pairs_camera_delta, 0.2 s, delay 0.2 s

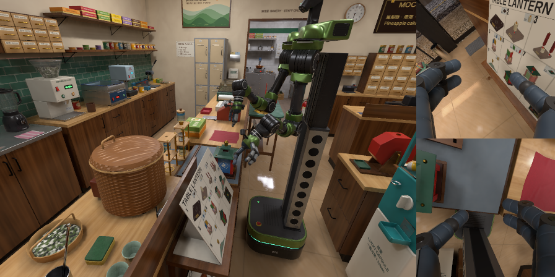R 161 -111 1270, -17 76 62, -6 -64 77, 45, tips 0 -32 146, 12 30 146, -12 31 147. L 150 101 852, -45 72 -53, -61 17 77, 65, tips 0 41 145, 12 -40 146, -12 -40 146. Base. Camera 1611, 1 -91 -42

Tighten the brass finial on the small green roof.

done
